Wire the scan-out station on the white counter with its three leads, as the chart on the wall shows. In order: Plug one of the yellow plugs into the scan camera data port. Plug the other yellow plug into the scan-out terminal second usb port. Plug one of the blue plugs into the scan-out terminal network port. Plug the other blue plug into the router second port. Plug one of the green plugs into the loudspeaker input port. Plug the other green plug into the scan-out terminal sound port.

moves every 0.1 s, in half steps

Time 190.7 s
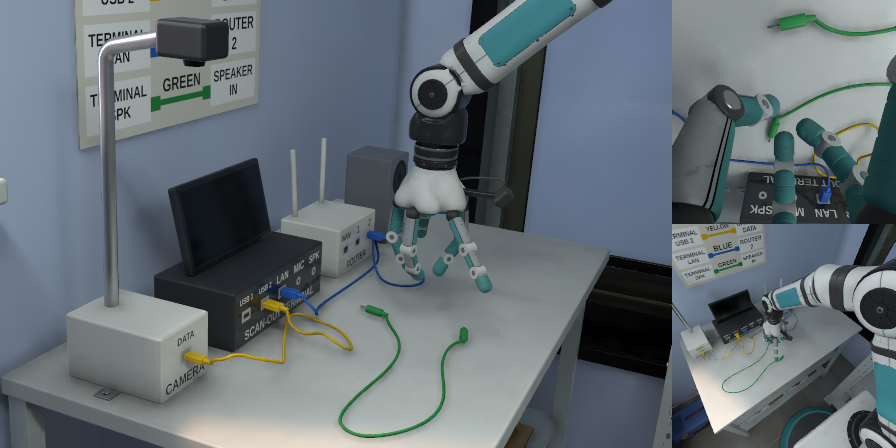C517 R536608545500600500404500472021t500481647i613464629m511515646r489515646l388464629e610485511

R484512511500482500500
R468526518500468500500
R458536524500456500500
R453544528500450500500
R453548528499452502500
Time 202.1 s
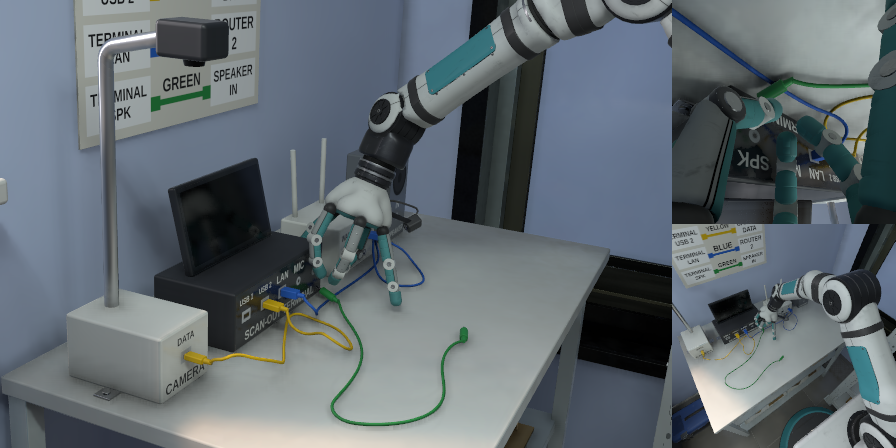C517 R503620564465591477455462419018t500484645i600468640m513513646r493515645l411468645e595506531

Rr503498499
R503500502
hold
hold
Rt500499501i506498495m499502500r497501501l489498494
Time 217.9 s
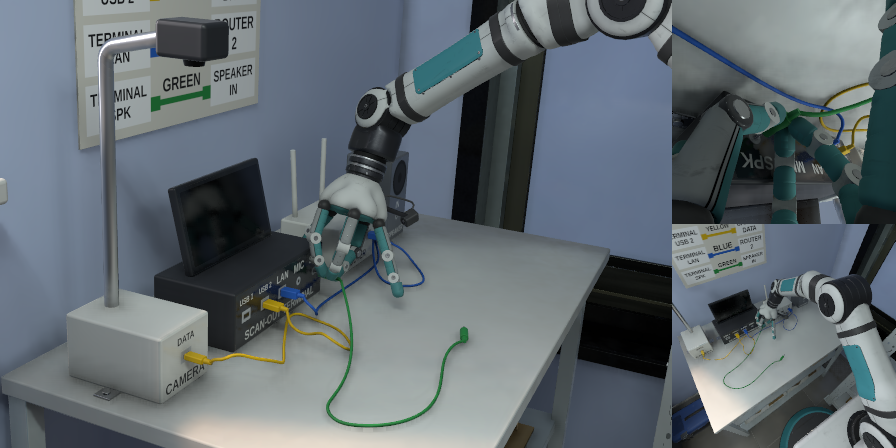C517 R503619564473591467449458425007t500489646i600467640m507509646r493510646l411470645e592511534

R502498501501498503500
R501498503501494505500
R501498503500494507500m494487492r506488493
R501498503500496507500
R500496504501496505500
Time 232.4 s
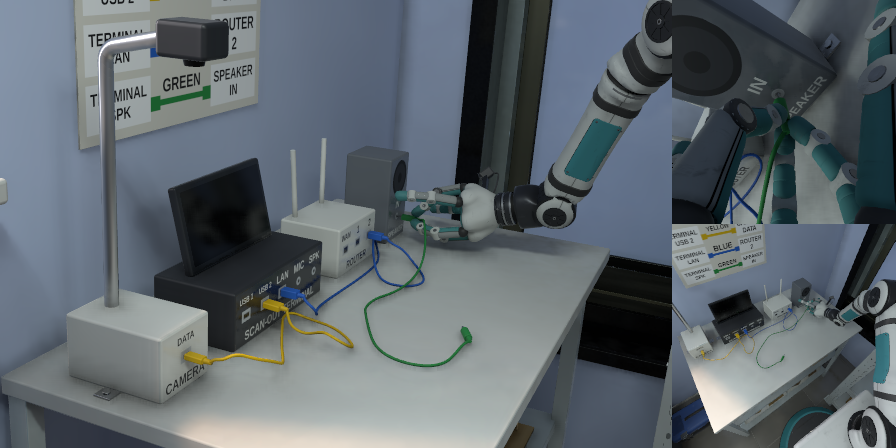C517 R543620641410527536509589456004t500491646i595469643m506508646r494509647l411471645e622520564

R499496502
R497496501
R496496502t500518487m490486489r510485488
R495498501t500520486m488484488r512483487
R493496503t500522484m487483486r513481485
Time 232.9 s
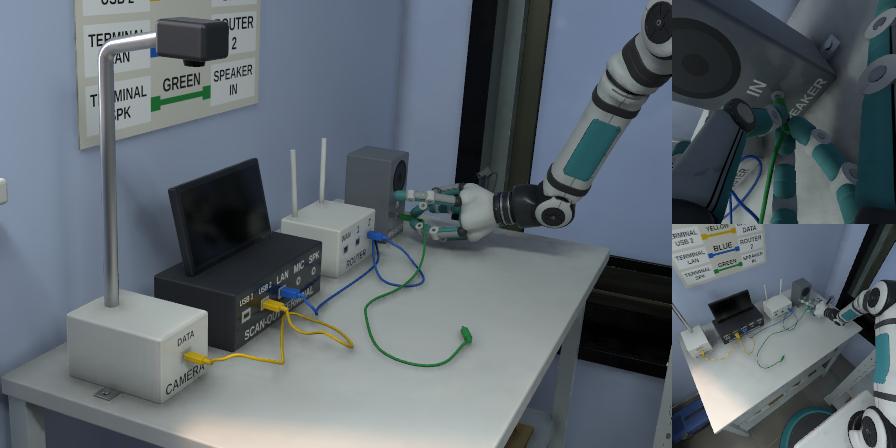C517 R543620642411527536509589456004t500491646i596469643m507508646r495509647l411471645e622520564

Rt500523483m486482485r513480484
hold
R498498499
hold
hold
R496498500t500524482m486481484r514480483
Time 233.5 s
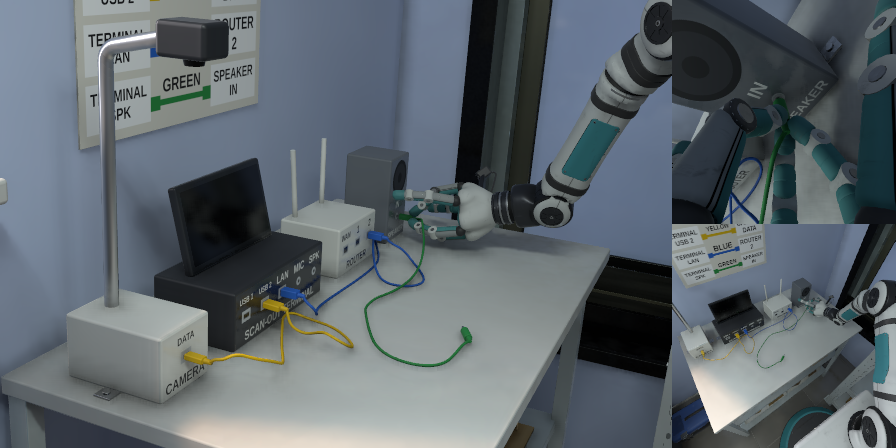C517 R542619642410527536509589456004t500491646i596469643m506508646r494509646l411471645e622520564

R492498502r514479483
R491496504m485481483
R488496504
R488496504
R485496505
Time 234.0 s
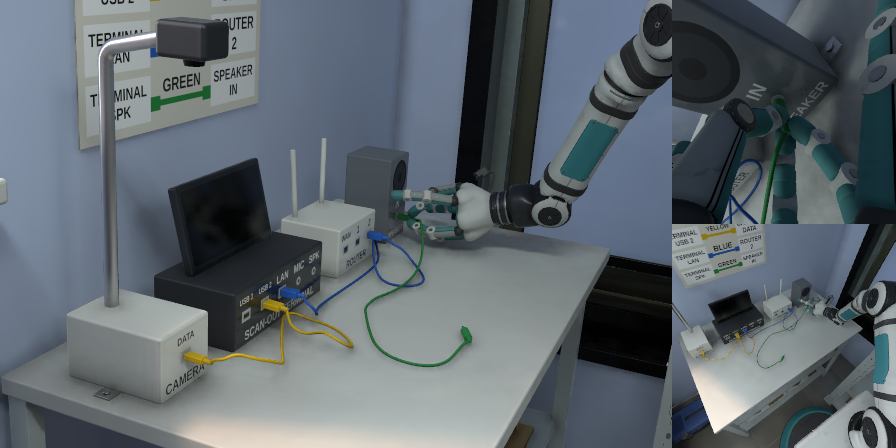C517 R542620642411527536509589455003t500492645i596469643m506508646r495509646l411471645e621521565

R481496508
R481496508
hold
R487496506
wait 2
R496496502
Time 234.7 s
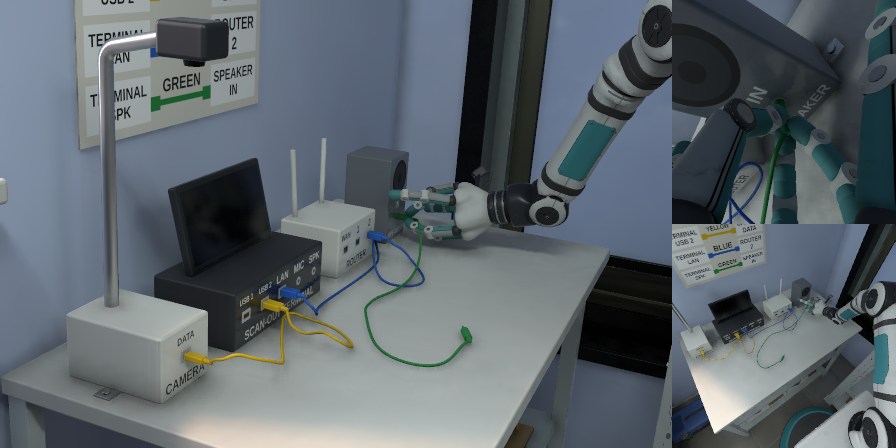C517 R541620643411527535509589455003t500491645i596469643m506508646r495509646l411471645e621521565

R504498498i504499497m486481484
Rt500516488i508498495m490487489r509486488l494498497
R502498497t500500496i513496490m499500496r500498496l487496492
Rt500489501i512496491m505508500r494507500l478493485
Rt500488502i514496488m506510501r493508501
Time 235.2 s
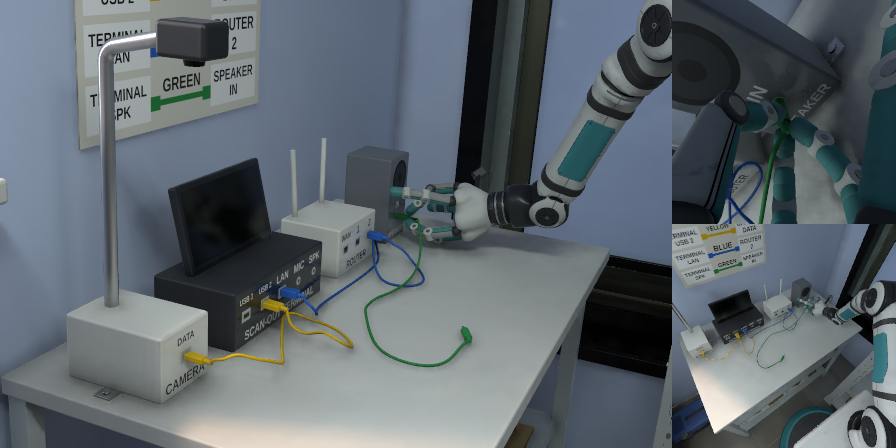C517 R541620642410527536509589456012t500485645i604466637m508511645r492512645l394466635e621521565

Rt500488503m506510503r493509502l489496491
Rt500496501i507498493m503505501r497504501
Ri504498496m501501500
R501498498498500499500l499500499
R501498498493500489500
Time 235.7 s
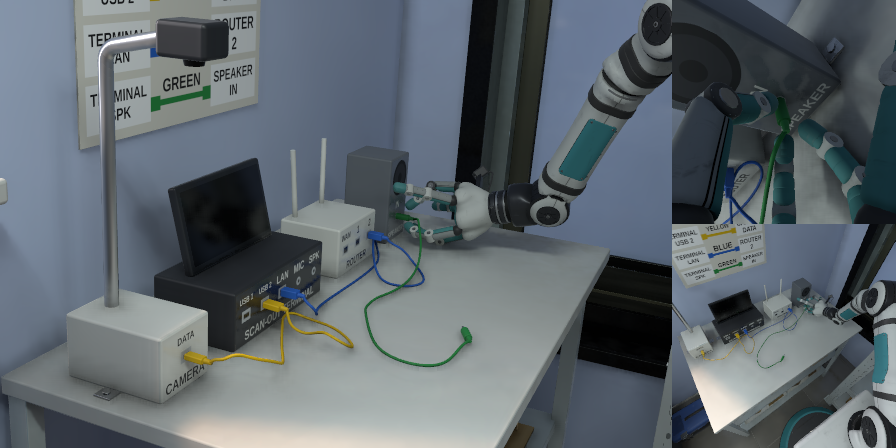C517 R541620642411527536509589455026t500478647i610464632m512517646r487517647l388463630e621521564

R499496497490500478500i504499496
R499496497493500484500
hold
hold
hold
R510496495
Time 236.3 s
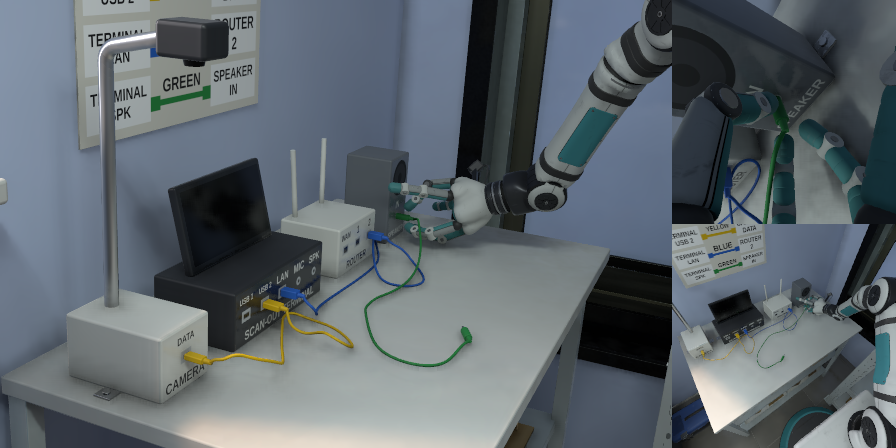C517 R541620642414538534518585451027t500478647i611464631m513517646r487517647l388463629e621517562

R521496489
R535496477
R548494463
R555492447
R555488432497502498500
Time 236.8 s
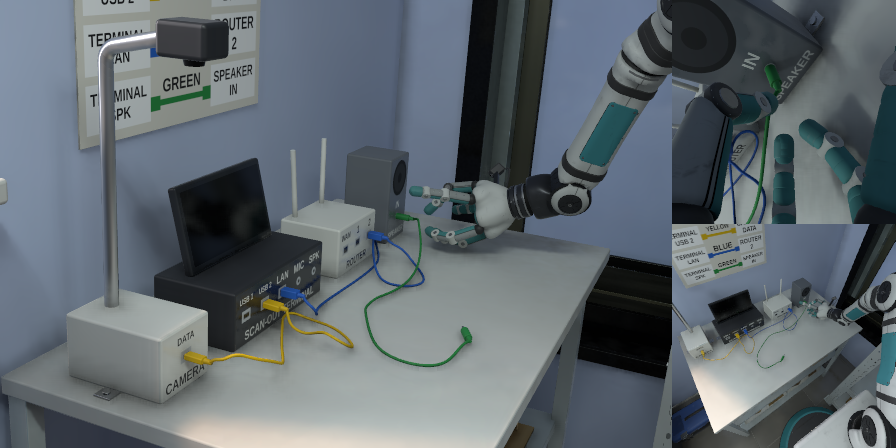C517 R551619634414538534518585451027t500478647i611464631m513517646r487517647l388463629e626510560

R544486424486508496500
R531486418477516496500
R513488419466524494500
R501488421456532492500
R494488421451538492500
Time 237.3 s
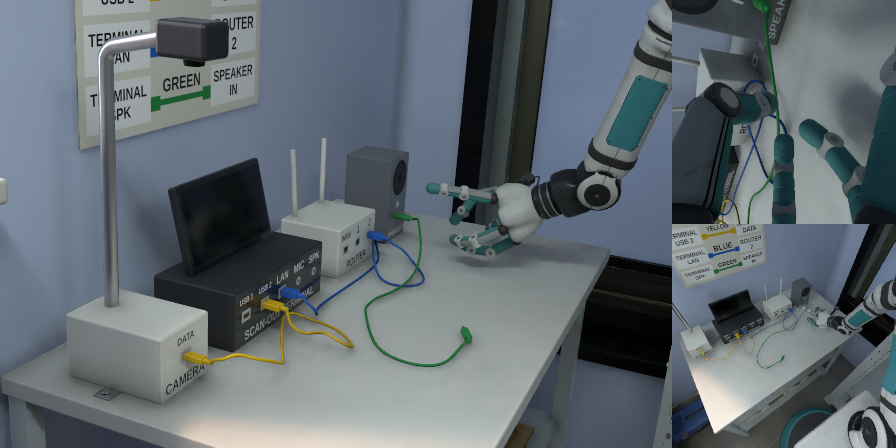C517 R558616615421549538512572432027t500478647i611464631m513517646r487517647l387463629e627494546

R492488423450542493500
R491488422452544494500
R492488420455546494500
R492488420455548494500
R490488419455550497500
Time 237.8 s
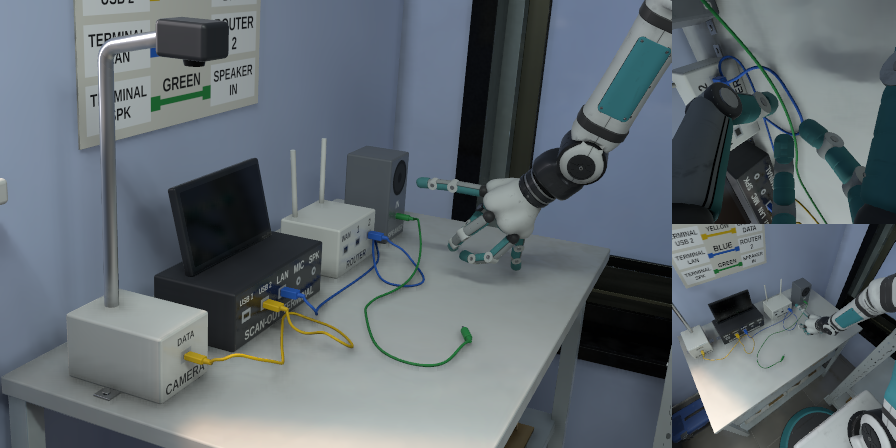C517 R556614592443573539475530408027t500478647i611464631m513517646r487517647l387463629e626482525

R491488422458550496500
R491488422460552497500
R491490422463554496500
R491492422463554496500
R491492422465554496500
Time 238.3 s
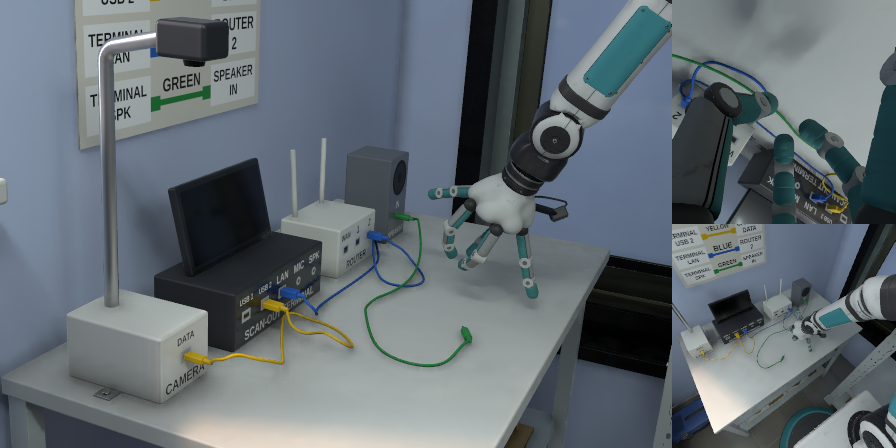C517 R554611570464588532432499427027t500478647i611464631m513517646r487517647l387463629e627477511

R490492424466554494500
R490492427467556492500
R491492429466556491500
R492492432467556489500
R492492435469556489500
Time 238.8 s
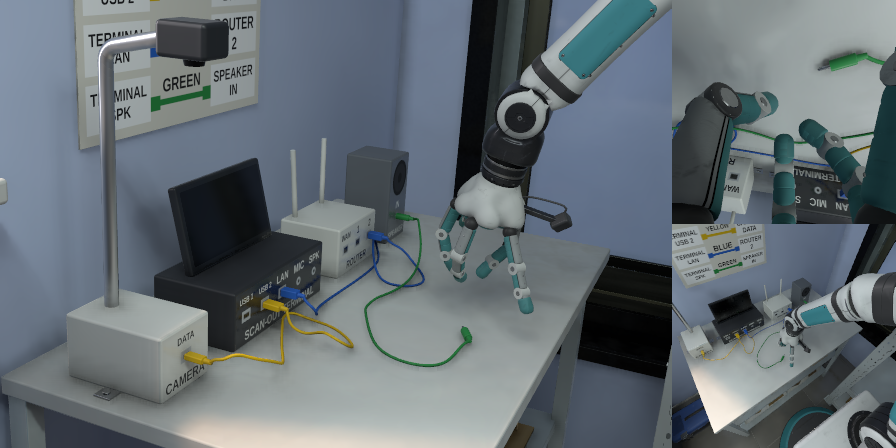C517 R552610549486598517404490476027t500478647i611464631m513517646r487517647l387464629e626477505

R492492439473550486500
R493492449476544486500
R495494466483532490500
R498498480490520494500
R501498491495510497500
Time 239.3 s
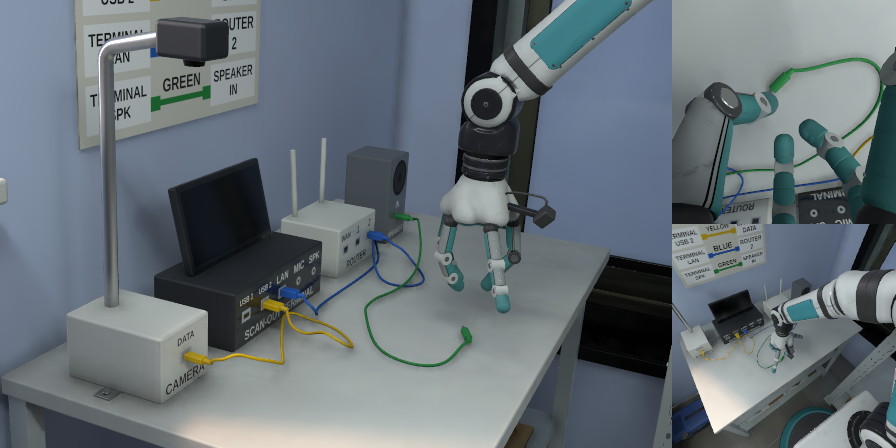C517 R551608536500600501401499513027t500478647i611464631m513517646r487517647l387464629e621478505

hold
hold
hold
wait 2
R504500505
hold
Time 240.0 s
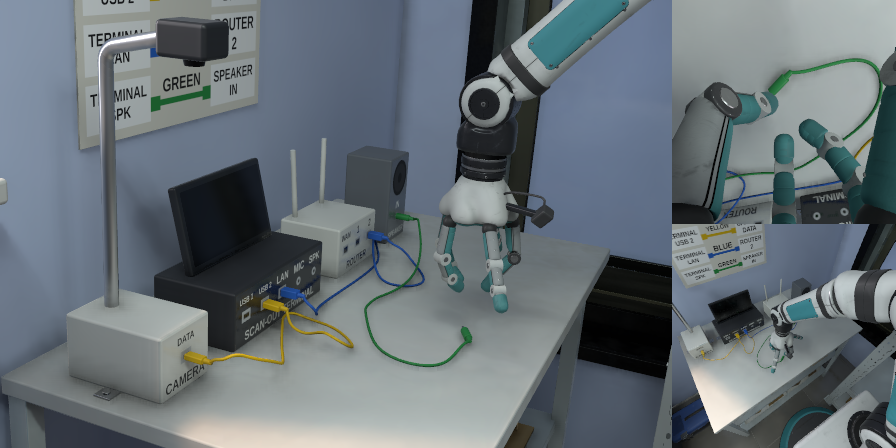C517 R551609536500600501401500514027t500478647i611464631m513517646r487517647l387464629e621478505

hold
hold
R503510499
R503524499
R502542501
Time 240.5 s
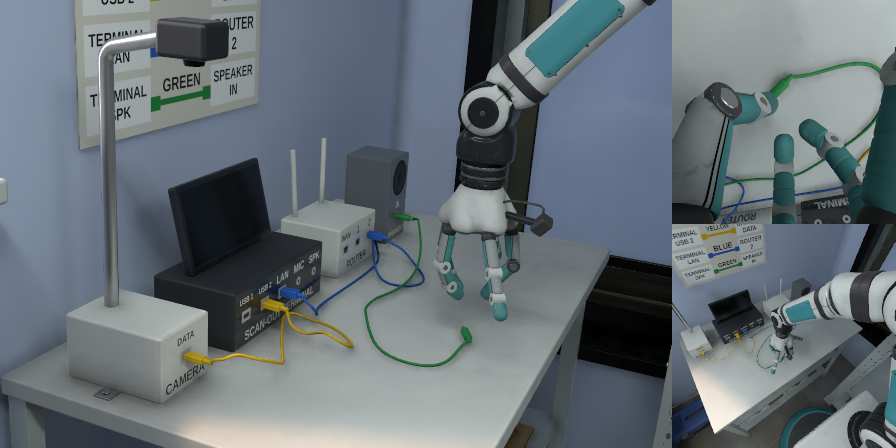C517 R551613536500600501401500514027t500478647i611464631m513517646r487517647l387464629e619479506

R502554501
R503560502
R504556500
R504544500499500502500
R503528499
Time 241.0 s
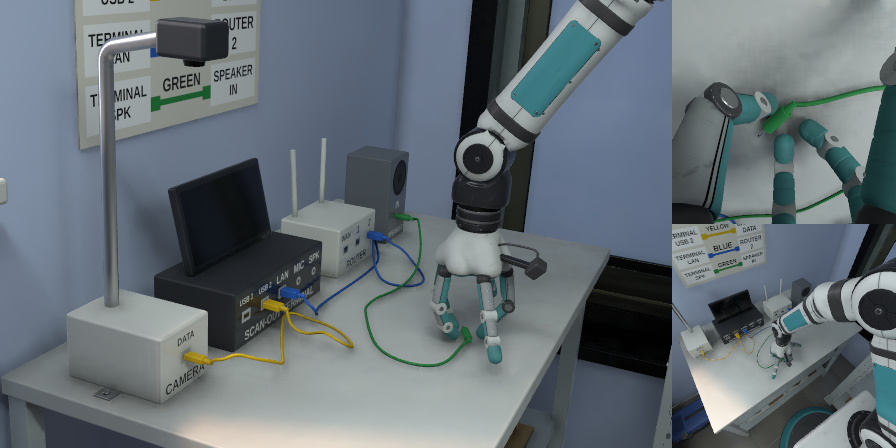C517 R551627536500600500401500514027t500478647i611464631m513517646r487517647l387464629e610485510

R502516501
R502508501
Rt500504500i502499498m498498500r502497500
Rm497497500r503496500
R502508501t500505500m497497500
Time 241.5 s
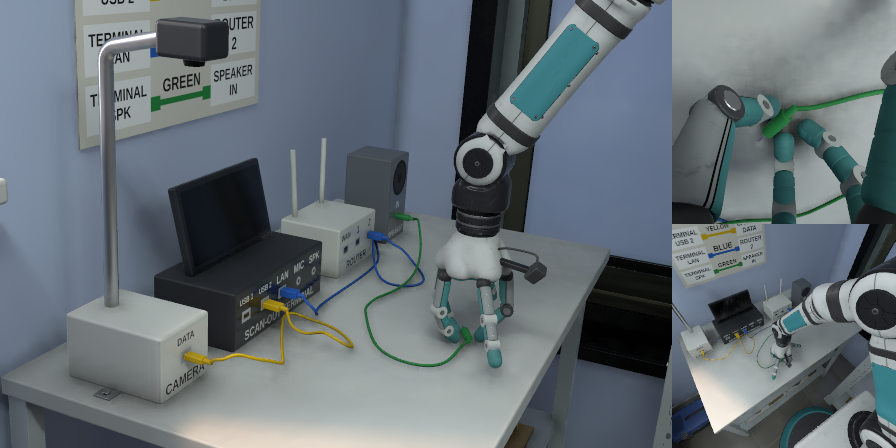C517 R551628536500600500401500514020t500482646i611464631m511515646r489515646l387464629e609485511

Rt500505500m497496500r503496500
Rr503496500
Rt500504500m498496500
Rt500504500m497496500r503496500
Rt500499500r499500500
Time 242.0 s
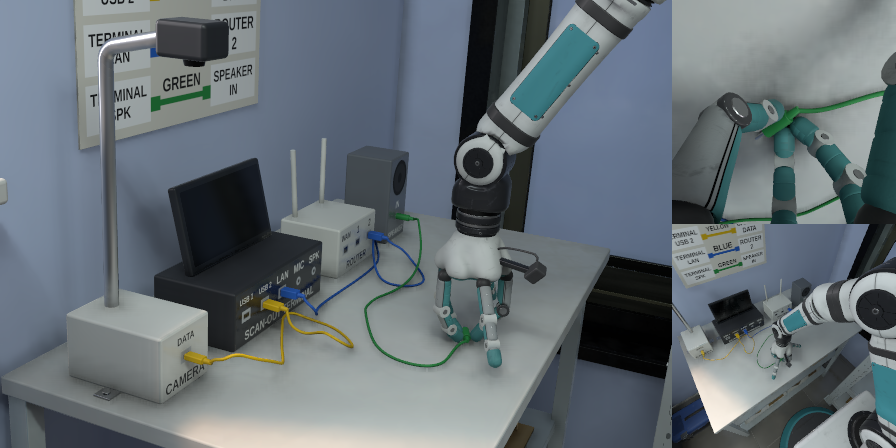C517 R551628536500600500401500514011t500486647i611464631m508510647r492511647l387464629e609485511

Rm497496500
Rt500505498m498498498r502497498
Rt500512494i499500501m496495495r506492495l505501504
Rt500518490i496501504m493491492r509488492l506502505
Rt500517490i493502506m492488492r509487492l506502505
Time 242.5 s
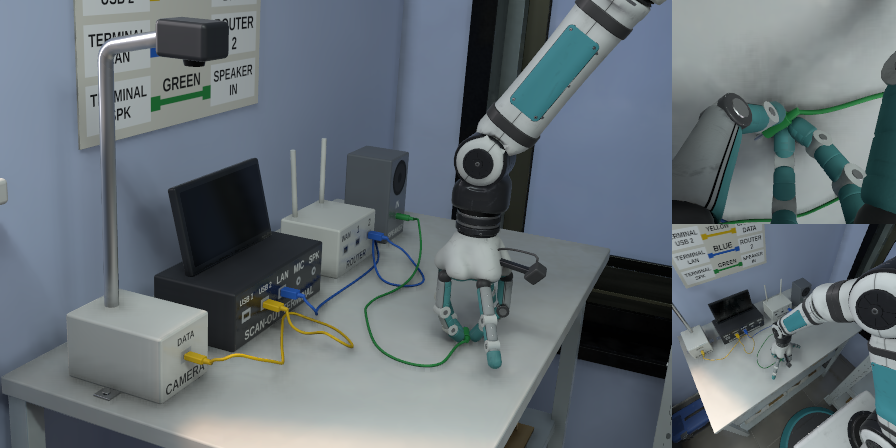C517 R551628536500600500401500514008t500488645i609464633m506509645r493510646l392465633e609485511

Ri493503506l506502505
Rt500515491i494502505l506502505
Ri495502504l506502504
Rm493489492r507488492l506502504
Rl506502504
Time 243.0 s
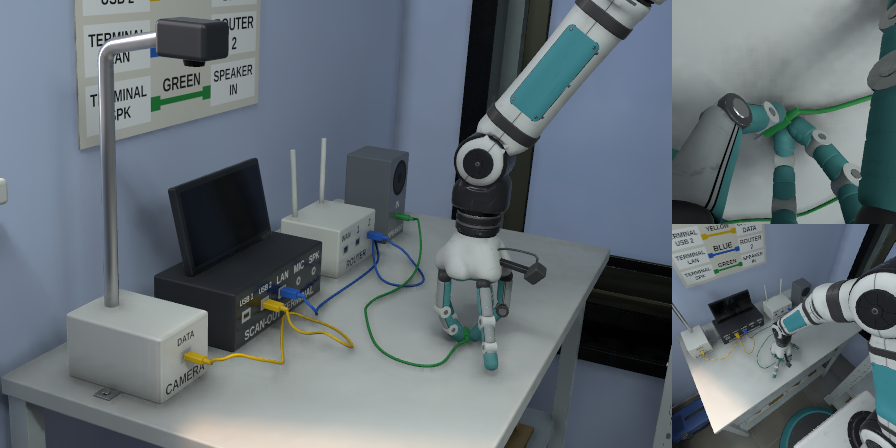C517 R551628536500600500401499514007t500488646i601467639m506509646r493510646l400468639e609485511

Rl507502504
R503504499l507502504
R503500499i499500500l506502503
R502488501500498500500l505502503
R501472503
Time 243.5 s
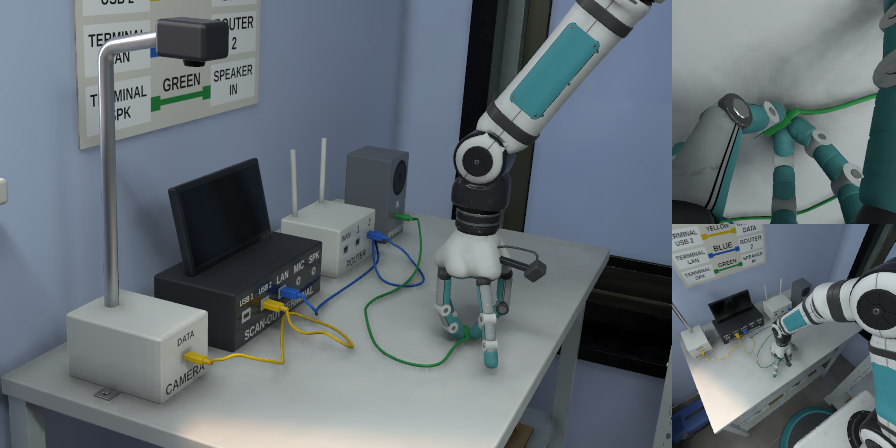C517 R551627536500600500401500514007t500488646i599468640m506509646r493510646l409470644e609485510

R493462508497492501500i496501502m494488492
R483460513493482503500i494502503r507487491
R470466522491470507500
R461478530489460510500i495502503
R455488536488452512500i495502503
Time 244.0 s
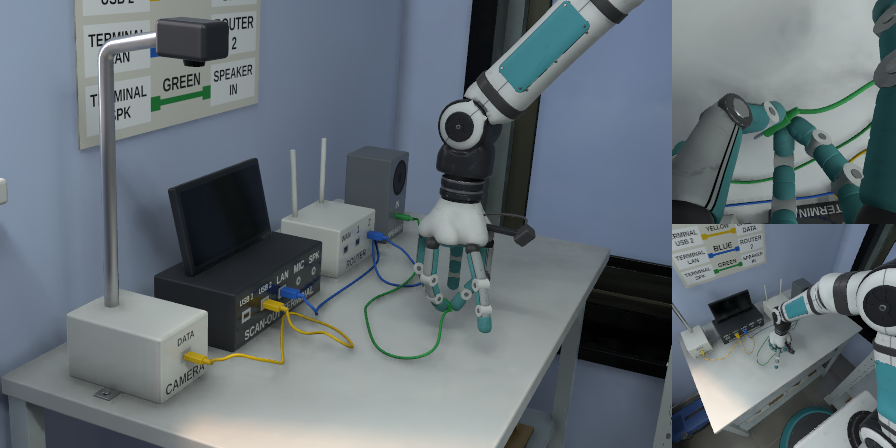C517 R543618541495600492401494487007t500488646i592470644m506509646r493509646l410471645e611484512

R451490538488448516500
R450492537490448520500
R451492538491448523500
R451492536493448524500
R450492537495450527500
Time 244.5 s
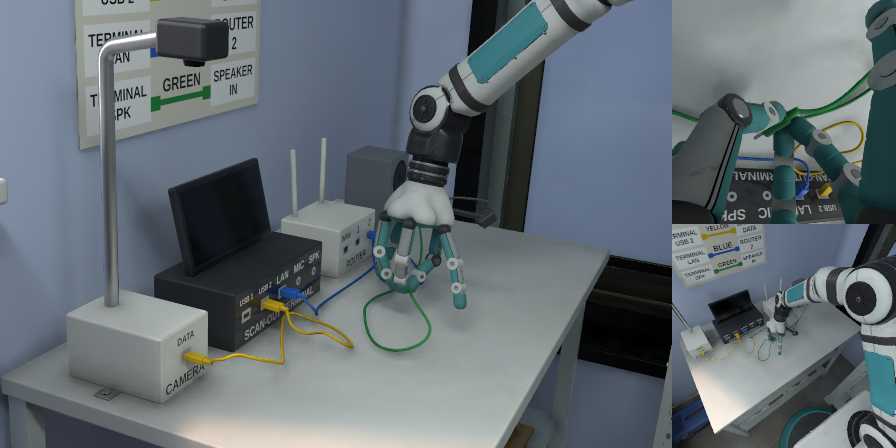C517 R528616551483596479422474443007t500488646i589471645m506509646r493509646l410471645e605491521

R451496536498456527500
R449500535498464522500
R448504529500474516500
R450508526498486511500
R454508522499492506500
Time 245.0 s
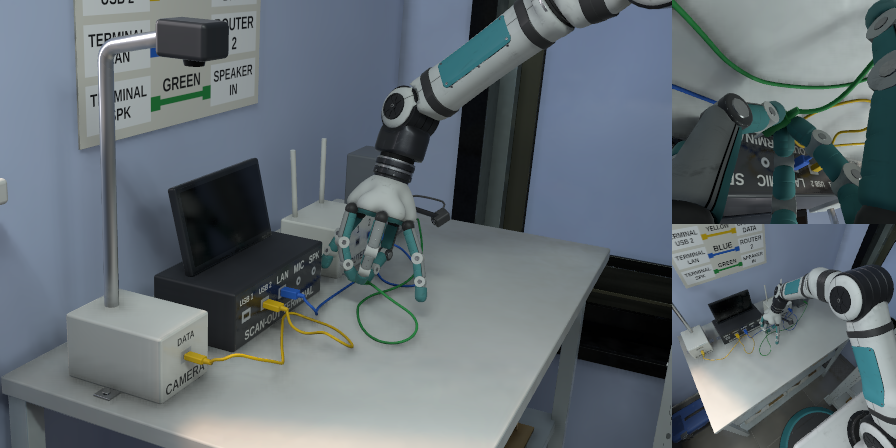C517 R513618560475593471444462426007t500488646i589471645m506509646r493509646l410471645e598501529

R460504520499494506500m495488492r506487491
R467502515498494508500
R476500513499496506500
R485500510500496504500
R490498505500496504500
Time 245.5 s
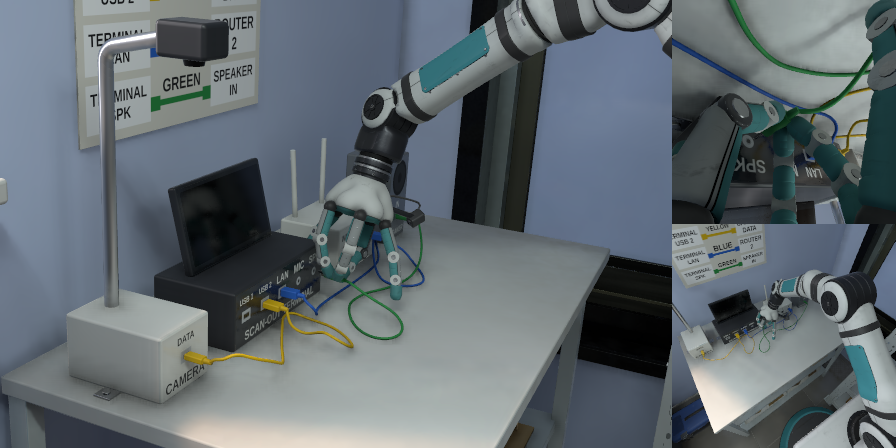C517 R505619563473591469450459424007t500487646i589471645m507508645r493509645l411471645e594508533

R496498502
R499496502499500502500
hold
Rt500517490m495489493r505487492
hold
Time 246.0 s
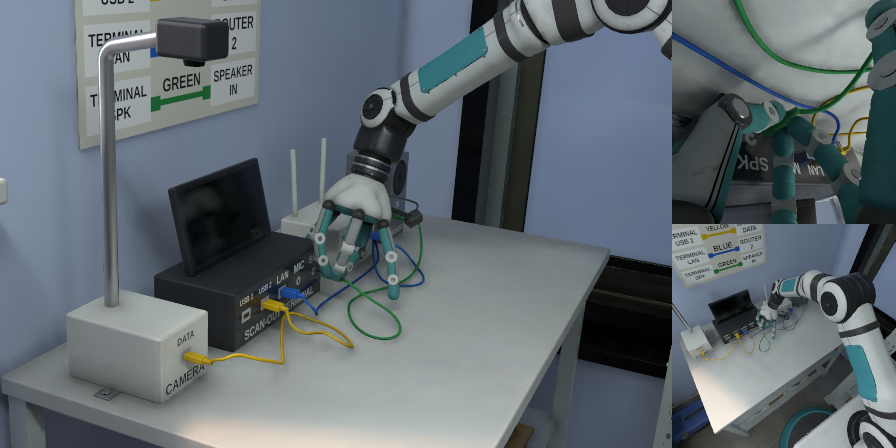C517 R504618564472591468450458424007t500487646i589471645m506508645r493509645l411470645e594509533

hold
hold
R502498497
hold
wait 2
R502498501t500517489m496488493
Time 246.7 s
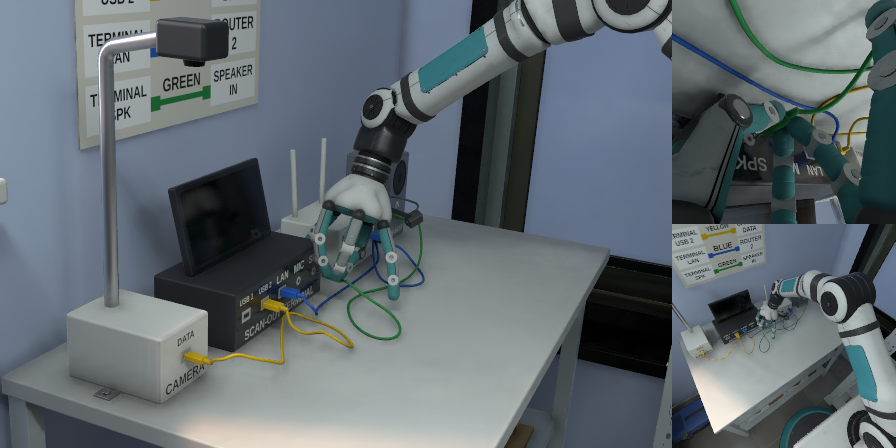C517 R504618563472591468450458424007t500487646i589471645m506508645r493509645l410470645e594509533

R499500502
R499500502
R499498502
R498498503
R498498503
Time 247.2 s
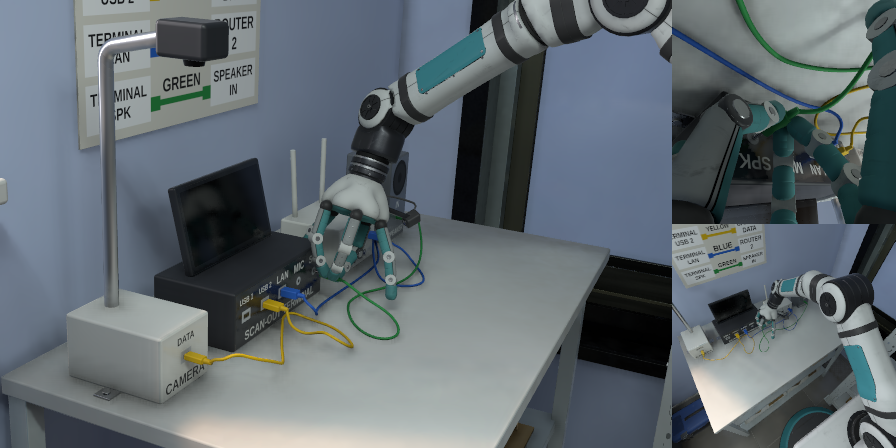C517 R503619564472591468450458424007t500488646i589471645m507508645r493509645l410470645e593510533

R499498502
R499498502
R500498500
hold
hold
R502498501501496503500
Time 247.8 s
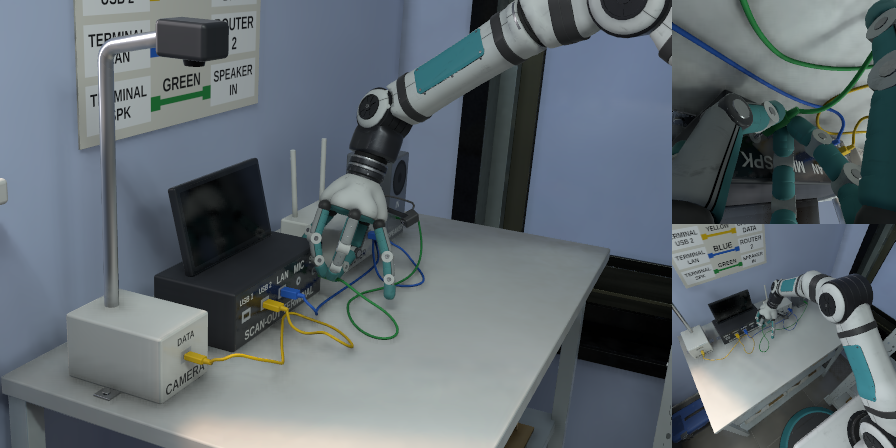C517 R503619564472591468450458424007t500488646i589471645m507508645r493509645l410470645e593510534

R501498503500494504500
R500498504500494504500
R500498504501496505500
R500496504500498507500t501517489m497488494r504487493
R500496504500500507500
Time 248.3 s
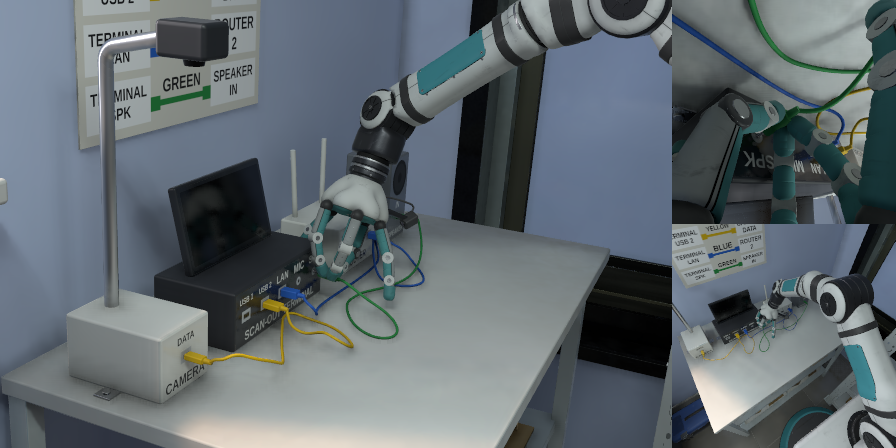C517 R503619565469589467455456422007t500487646i589471645m507508646r494509645l411469645e593510534

R498496503500500507500
R497494505500500507500
hold
R498496503t501518488m495489492r502488493
R499498502502500501500t501517489m493489491
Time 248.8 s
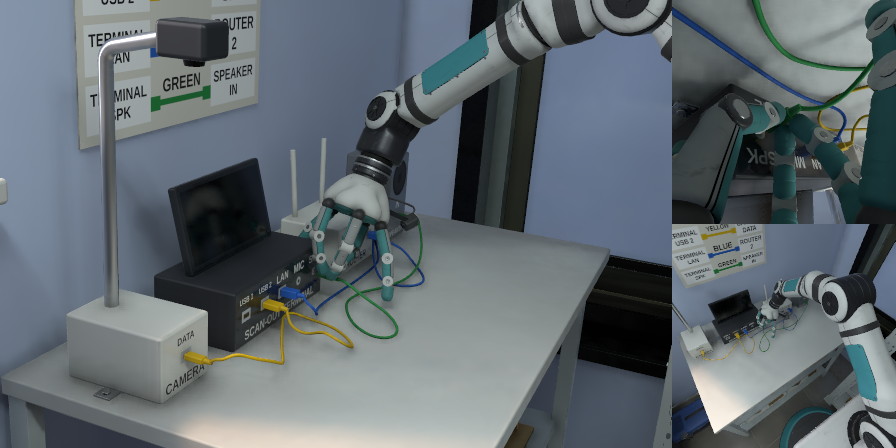C517 R502618565466588467456454423006t500488646i589471645m509508646r495508645l410470645e594510535

hold
Rt501516490m494489492
Rt500508494m491494494r507492493
Rt500508495
hold
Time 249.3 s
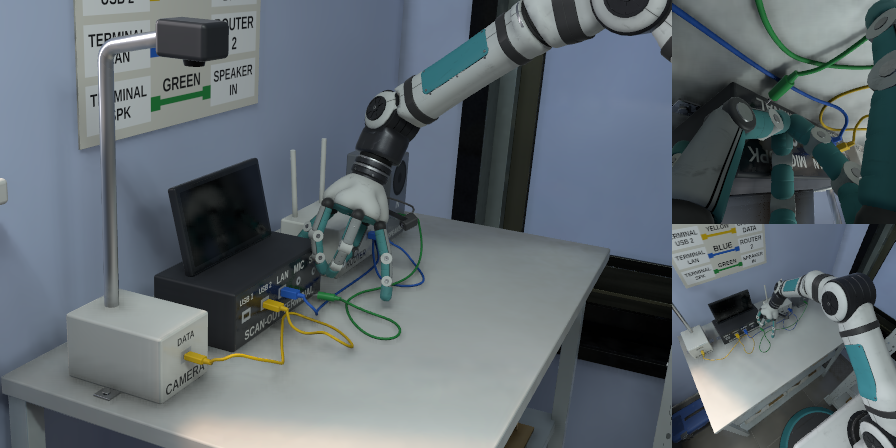C517 R502618566466588468456455422000t500495642i589471645m507504643r494505644l410470645e594510535

Rr507493494
hold
hold
Rt500507496i499500500m492494495r506493495l501501500
Rt500501499i496501502m496499498r503498498l505502502
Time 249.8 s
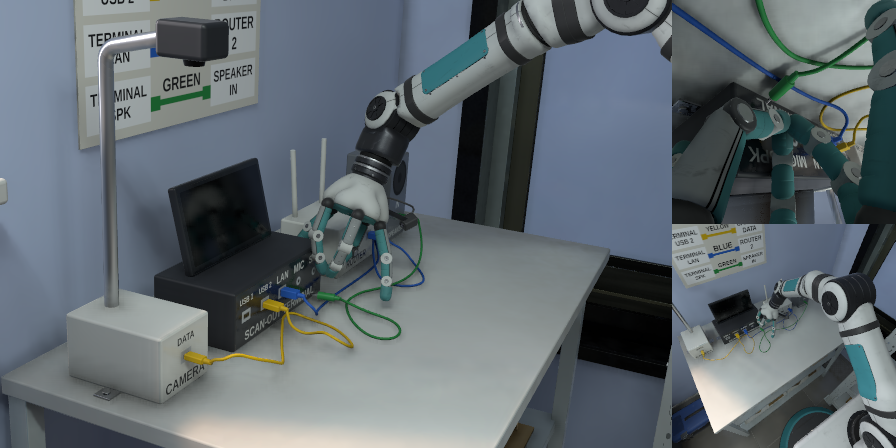C517 R502618566466588468456455422000t500495642i588471646m507505644r494506644l411471645e594510535

Rt500495502m499504501r500503501
Rt500495502i502499499m499504501l498500499
Ri508497495l493498496
Rt500504498i511496494m495497498r503497498l490497495
Rt500511493i507498496m492492494r507491493l493498497
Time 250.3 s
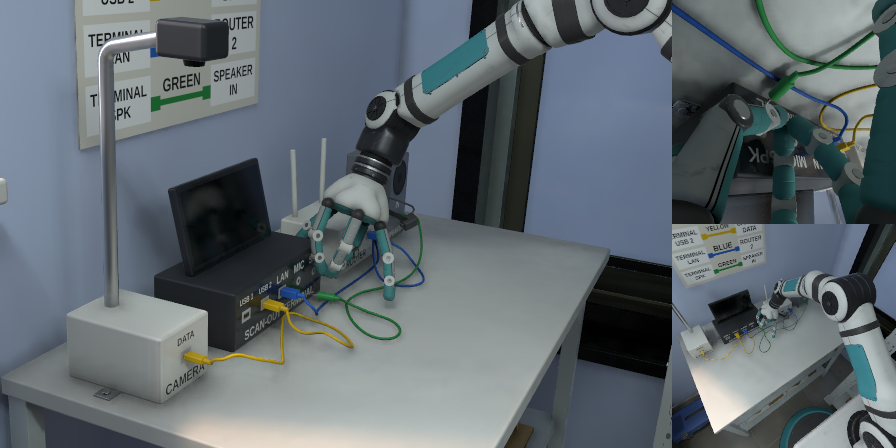C517 R502618566466588468456455422001t500493643i595469642m507506644r494507645l405469642e594509535

Rt500513492i501500500m491491493r508490492l499500500
Rt500508496i495502503m493494495r507493495l505502503
Rt500501500i493502504m497499498r503498498l507502504
Rt500495503i494502503m500503501r500502501l506502503
Ri500501500l500500499
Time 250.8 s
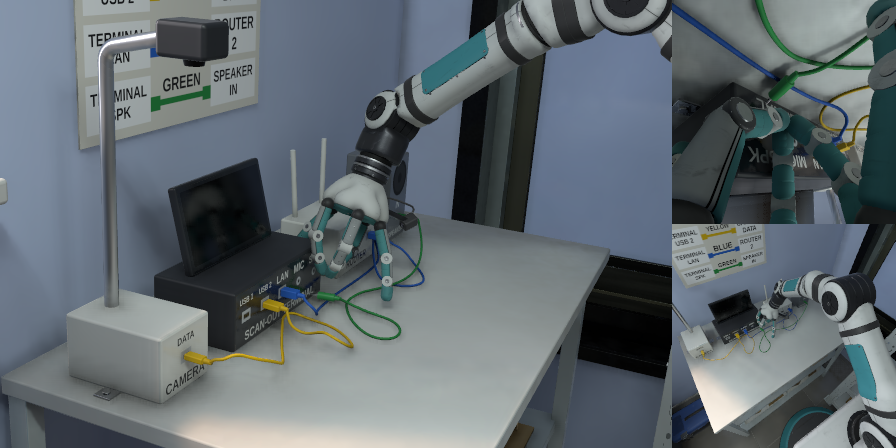C517 R502618566466588468456455422000t500494643i590470645m507506644r494507645l409470645e594510535

Ri506498497l495499497
Rt500504498i509497495m496498498r503497498l492497495
Rt500510493i506498496m492493494r506492494l495498497
Rt500512492i500500499m491491493r508490493l501500500
Ri497501502r507492493l504502503
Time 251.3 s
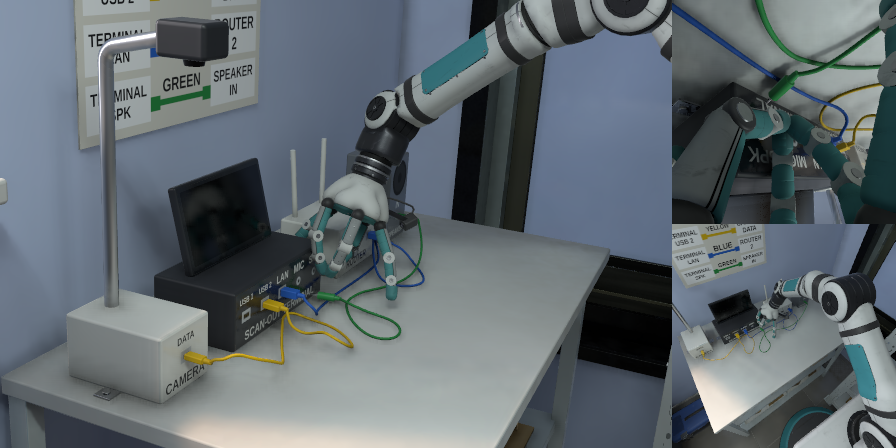C517 R502618566466588468456455422000t500495642i596469641m506505644r494505644l405469642e594510535

Rt500504497i493502504m495496496r505496496l507502504
Rt500498501i493502503m498502500r501501500l507502503
Rt500495502i495501502m500504501r499503501l504501502
Rt500496502i503499499l497499498
Rt500500501i509497496m498501499r501500499l492498496
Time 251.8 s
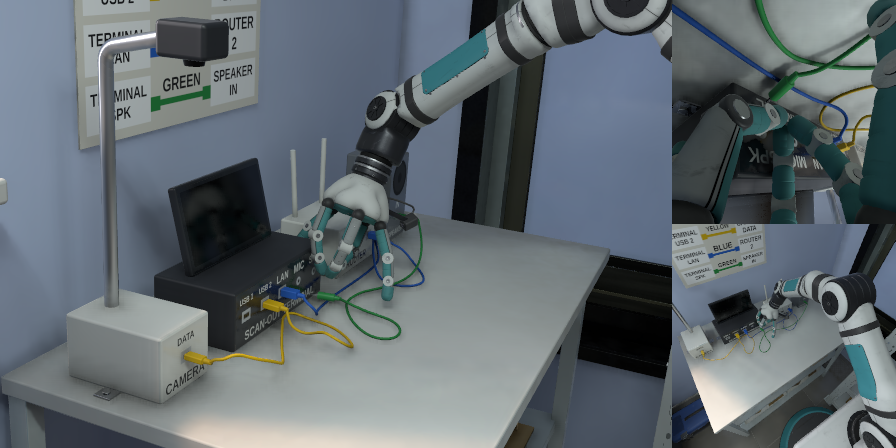C517 R502618566466588468456455422004t500491644i592470644m508508645r494508645l409470644e594510535

Rt500508496m494495496r505494496l492498496
Rt500513492i501500499m491491493r508490493l497499499
Ri499501500r507491493l503501502
Rt500505497i495502503m494496497r505495496l507502504
Rt500499501i493502503m498501500r501500500l507502504
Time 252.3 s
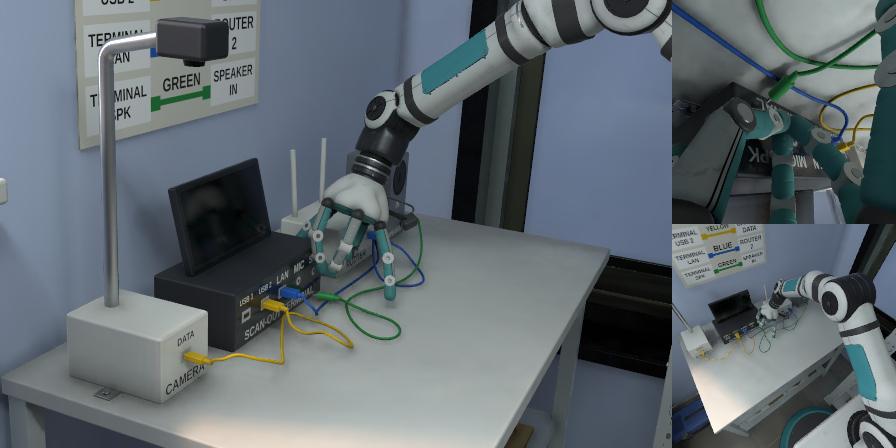C517 R502618566466588468456455422000t500495643i594470643m506505644r494506644l408470644e594510535

Rt500495503i494502503m500504502r499503502l504501502
Rt500496502i501500499m500503501r499503501l498500499
Rt500498501i507498496r500502500l493498496
Rt500506496i509497495m495496496r504496496l492498495
Rt500512492i504498498m491491493r507491493l496499497
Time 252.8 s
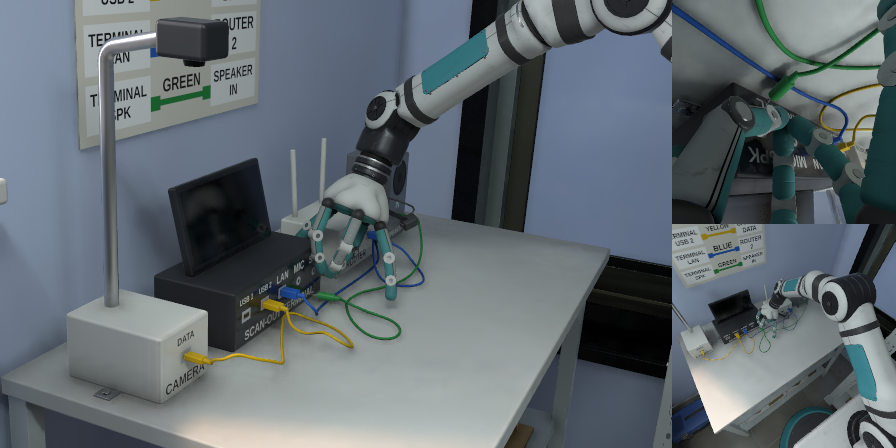C517 R502618566466588468456455422000t500494643i597469641m507507644r494507644l404469641e594510535

Rt500512492i498500501m491491493r507491493l502501501
Rt500505497i493502504m494495496r505495496l507502504
Rt500499501m498501500r501500500
Rt500495503i494502503m500503502r499503502l506502503
Ri501500499m500503501l498499499
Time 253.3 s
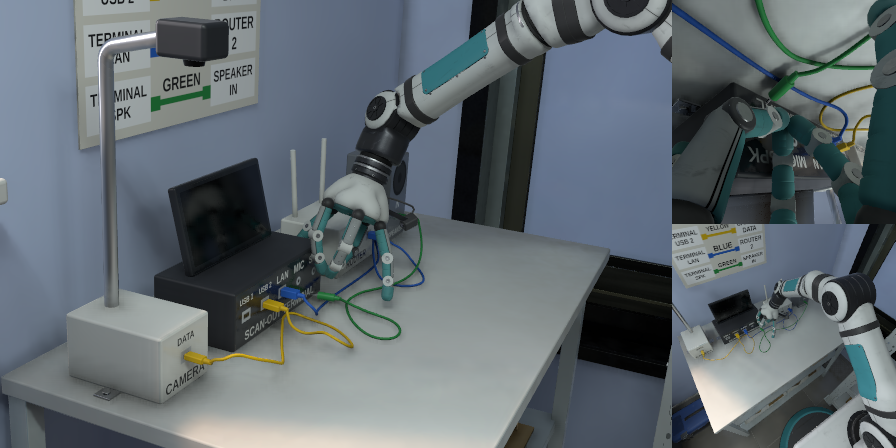C517 R502618566466588468456455422002t500492644i590471645m507507645r494507645l410471645e594510535

Rt500498501i506498496r500501500l493498496
Rt500506496i509497495m495496496r504496496l492497495
Rt500512492i504499498m492491493r507491493l496499498
Rt500512492i498501501m491491493r507491493l502501501
Rt500505497i493502504m494495496r504495496l507502504
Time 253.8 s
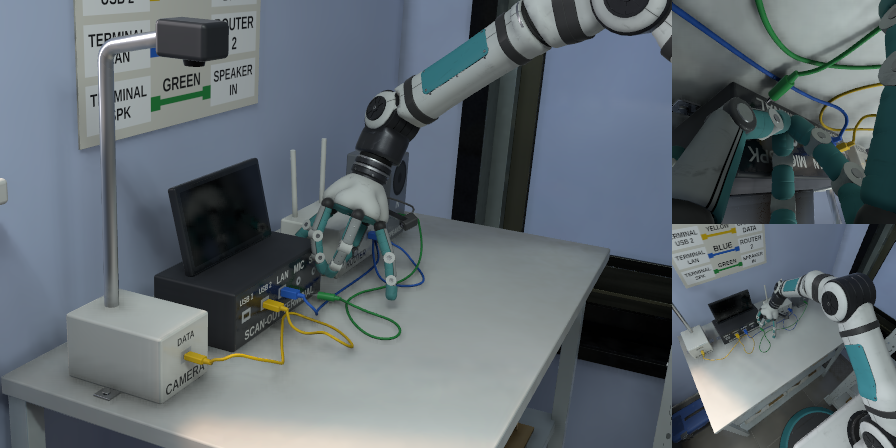C517 R502618566466588468456455422000t500495642i595469642m506505644r494506643l405469642e594510535

Rt500499501i493502504m498501500r501500500
Rt500495503i494502503m500503502r499503502l507502503
Ri502500499m500503501l499500499
Rt500498501i507498496m499502500l493498496
Rt500506496i509497495m495496496r504496497l491497495
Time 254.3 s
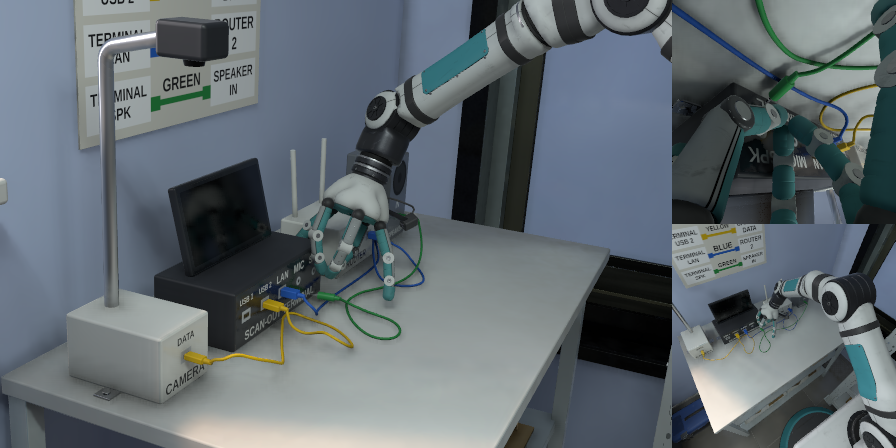C517 R502618566466588468456455422004t500491645i594470643m508508645r494508645l406469642e594510535

Rt500512492i504499498m492491493r507492493l495499498
Rt500512493i498501501m491491493r507491493l502501501
Rt500507495i494502503m493493494r506493494l506502503
Rt500501499i493502504m496499498r502499498l507502504
Rt500494503i493502503m500503502r499503502l507502503
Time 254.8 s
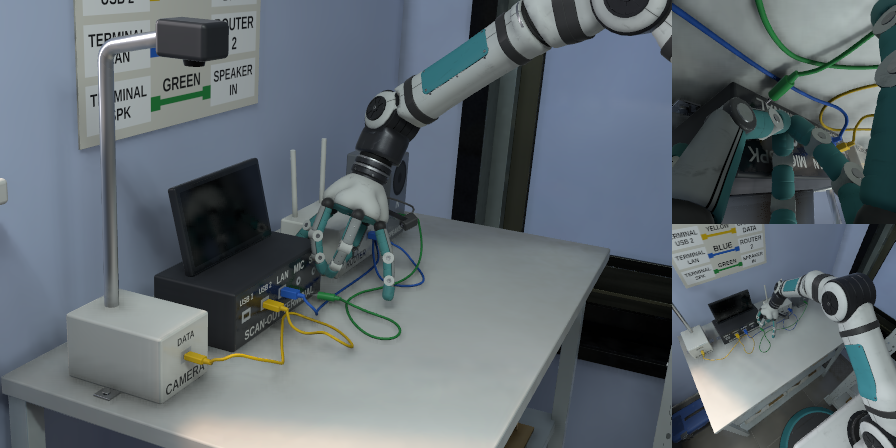C517 R502618566466588468456455422000t500495642i591471644m507506644r494506644l409470644e594510535

Ri499500501l501500501
Rt500496502i505498497l495498498
Rt500503498i510497495m496498497r502498498l491497495
Rt500510494i507498496m493493494r506493495l494498497
Rt500513492i501500500m491491492r508491493l500500499
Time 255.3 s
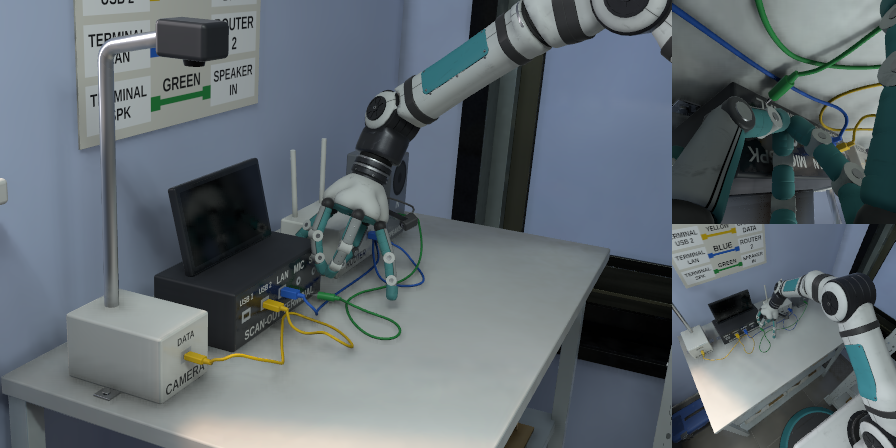C517 R502618566466588468456455422000t500495642i597469641m507506644r494506644l403468641e594510535

Rt500509495i494502503m493493494r506493494l505502503
Rt500501499m497499498r503499498l507502504
Rt500495503i493502503m500503501r499504501l507502503
Rt500495503i499500501l502501501
Ri504498498l495499497
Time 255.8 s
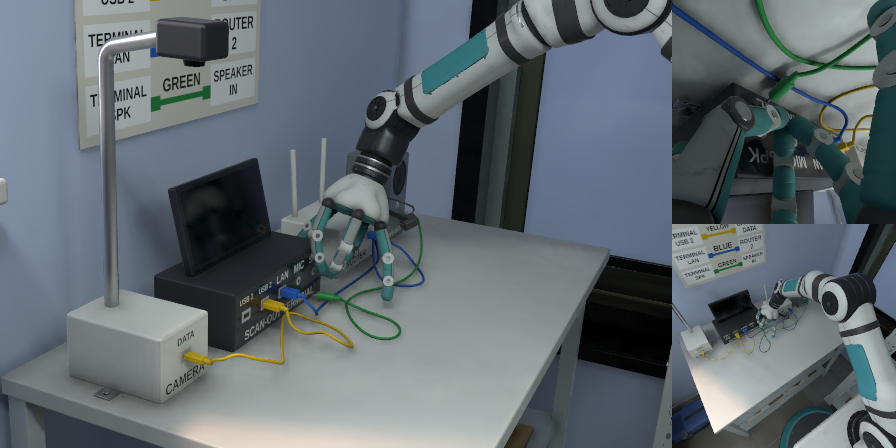C517 R502618566466588468456455422004t500491645i591470644m508508645r494508644l410471645e594510535

Rt500503498i508497496m497498498r502498499l491497495
Rt500510494i506498497m493493495r505493496l493498496
Rt500513491i501500500m491490492r507491493l499500500
Rt500508495i496502502m493493495r506493495l506502503
Rt500501499i493502504m497498498r503498498
